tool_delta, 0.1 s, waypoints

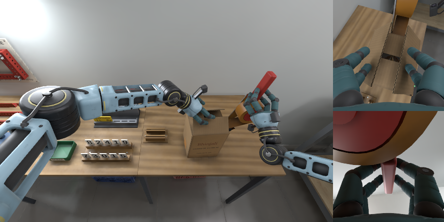R 345 374 422, -3 -37 93, -99 -11 -7, 15, tips 19 -15 130, 19 16 130, -19 16 130, -19 -15 130. L 158 473 416, 68 69 23, 32 0 -95, 67, tips 19 42 131, 19 -42 131, -19 -43 131, -19 42 131. Base. Head 0 48. Camera 750, 0 74 67, 100 0 0

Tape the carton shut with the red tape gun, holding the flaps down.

R501514499510500509486t500529484i499456464m500457468r500543467 L473499524501500499501t500501500i500500500m500502500r500499500 B500500500 E499500
